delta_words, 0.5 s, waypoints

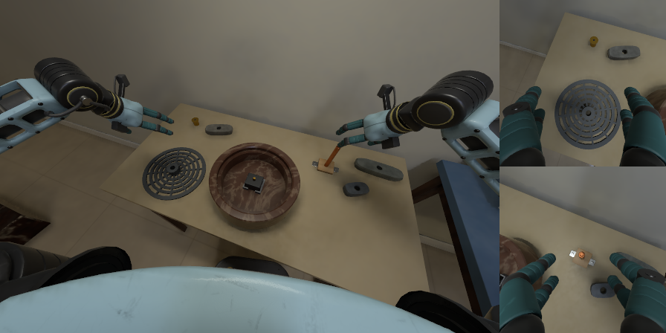R 310 358 341, -4 88 48, 100 0 7, 75, tips 19 -45 131, 19 46 131, -19 46 131, -19 -45 131. L -317 361 395, 2 87 48, 100 0 -5, 112, tips 19 66 131, 19 -66 131, -19 -66 131, -19 66 131. Base. Head 7 56. Camera 563, 0 83 56, 100 0 0

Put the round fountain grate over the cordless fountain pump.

R left 3 up 1 near 1 tipaway 0 close 1t500500500i500500500m500500500r500500500 L left 3 down 1 near 1 tipaway 0i500500500r500500500 B503494511 E500500
